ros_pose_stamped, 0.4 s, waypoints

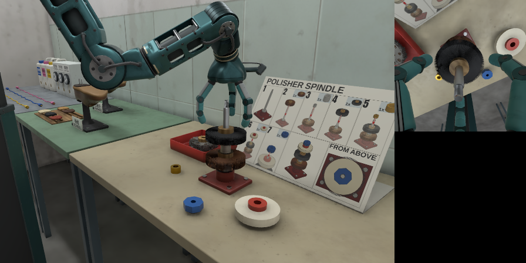R 488 129 194, 0 0 -100, -31 -95 0, 108, tips 0 -61 153, 54 31 153, -54 31 153. Base. Camera 433 -603 389, -3 95 -31, 100 3 -1
pose: {position: {x: 0.4878, y: 0.1287, z: 0.1936}, orientation: {x: -0.988, y: 0.156, z: -0.001, w: 0.001}}
gripper: {position: 0.1080}
thumb: {thumb_x: 0.0000, thumb_y: -0.0613, thumb_z: 0.1526}
index: {index_x: 0.0544, index_y: 0.0314, index_z: 0.1526}
middle: {middle_x: -0.0544, middle_y: 0.0314, middle_z: 0.1527}
base: {forward: 0.0000, left: 0.0000, turn_left: 0.000}

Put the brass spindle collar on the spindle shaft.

pose: {position: {x: 0.4863, y: 0.1287, z: 0.2547}, orientation: {x: -0.988, y: 0.157, z: -0.002, w: 0.002}}
gripper: {position: 0.0785}
thumb: {thumb_x: 0.0000, thumb_y: -0.0515, thumb_z: 0.1526}
index: {index_x: 0.0381, index_y: 0.0217, index_z: 0.1526}
middle: {middle_x: -0.0380, middle_y: 0.0217, middle_z: 0.1526}
base: {forward: -0.0001, left: 0.0000, turn_left: 0.000}
